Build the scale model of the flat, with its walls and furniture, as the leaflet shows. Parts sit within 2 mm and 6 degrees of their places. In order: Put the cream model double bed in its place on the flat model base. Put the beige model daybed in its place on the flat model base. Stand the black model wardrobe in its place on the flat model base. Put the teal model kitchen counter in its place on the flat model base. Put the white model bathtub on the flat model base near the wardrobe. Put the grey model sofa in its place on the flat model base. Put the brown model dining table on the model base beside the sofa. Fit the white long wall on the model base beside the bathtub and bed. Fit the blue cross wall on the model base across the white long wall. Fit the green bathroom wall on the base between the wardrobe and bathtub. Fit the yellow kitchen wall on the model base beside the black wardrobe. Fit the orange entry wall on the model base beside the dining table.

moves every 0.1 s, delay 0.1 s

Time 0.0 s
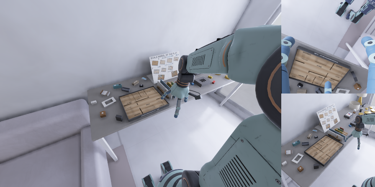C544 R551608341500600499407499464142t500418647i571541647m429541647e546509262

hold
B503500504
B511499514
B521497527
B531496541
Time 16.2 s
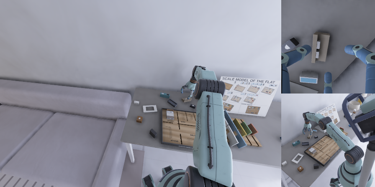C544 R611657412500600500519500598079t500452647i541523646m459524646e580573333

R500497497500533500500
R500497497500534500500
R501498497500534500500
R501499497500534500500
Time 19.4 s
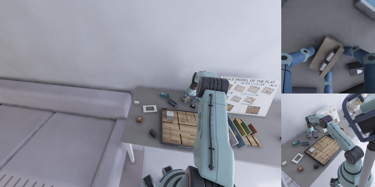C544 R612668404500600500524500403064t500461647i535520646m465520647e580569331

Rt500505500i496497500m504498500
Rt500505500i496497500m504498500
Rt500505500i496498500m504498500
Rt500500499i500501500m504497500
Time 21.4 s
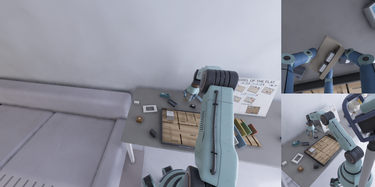C544 R609657397500600501564501423045t500466647i524515645m476515645e577557327

R487493477499468500500
R487494476499468500500
R486495476499467500500
R486497477500467501500
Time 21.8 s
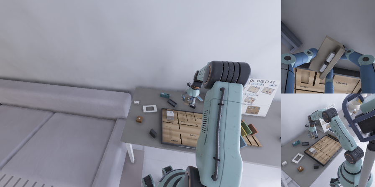C544 R603654387500600500593500463044t500467647i523516645m477516645e573546320

R486498477500468501500
R486499476499467500500i497495499m503494499
R485499477499468500500
R484500478499468500500
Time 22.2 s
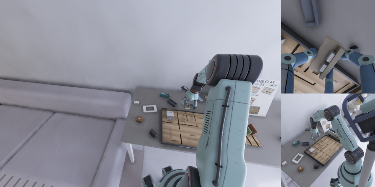C544 R597653377499600500599501512044t500467647i524516645m477516645e569538315

R484500478500468500500
R483500478500467501500
R483500478499467501500
R484500478499468500500
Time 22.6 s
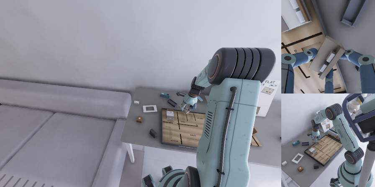C544 R590653367499600500581501558044t500467647i524516645m477516646e565531309

R483500479499468500500
R482499479499467500500
R482500479499467500500
R482500479500468500500
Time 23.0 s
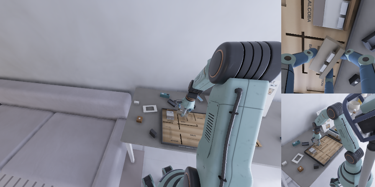C544 R582653357499600499544501590044t500467647i524516645m477516646e561527304

R481500480500468500500
R481500480499468500500i498494499m502493498
R481500480499467500500
R481500481499468500500i497496498m503495498
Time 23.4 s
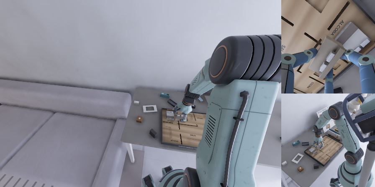C544 R574653348500600498496502600044t500467647i524516645m477516645e556522298

R480500481499468500500
R480501481499468500500
R479501481499468500500
R479502481499468501500
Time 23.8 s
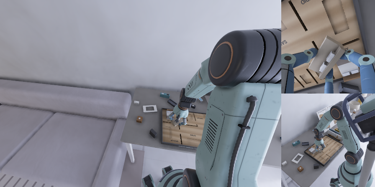C544 R565653339501600498449502586044t500467647i523517645m477516645e552519293

R480502482499468500500
R479504483499468500500
R479505483500467500500
R480507484500468500500
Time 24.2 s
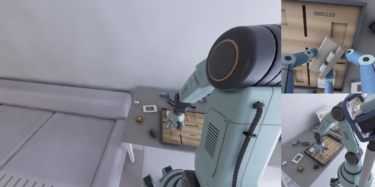C544 R556655331502600498414503551044t500467647i523517645m477516645e548517289

R481510485499469500500
R487513490499480500500i498495499
R493514495500491500500
R497509498500497501500
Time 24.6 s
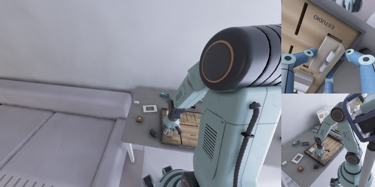C544 R549660326503600499401503516044t500467647i523517645m477516645e545517289

R499503499500499501500
hold
hold
R500502500499501501500
